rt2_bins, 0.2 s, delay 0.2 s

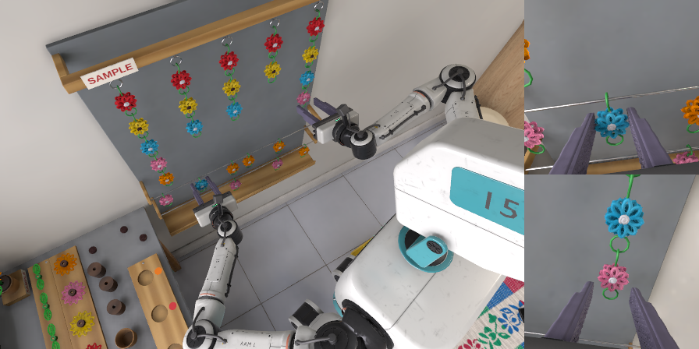R 554 -235 340, 90 -23 -38, -24 -97 0, 52. L 670 143 144, 90 -23 -38, -25 -97 0, 45. Base. Camera 144 354 1190, 34 -33 -88, -69 -73 0

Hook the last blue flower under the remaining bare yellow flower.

0 123 126 102 128 128 128 151 114 124 149 128 128 128 169 128 128 128
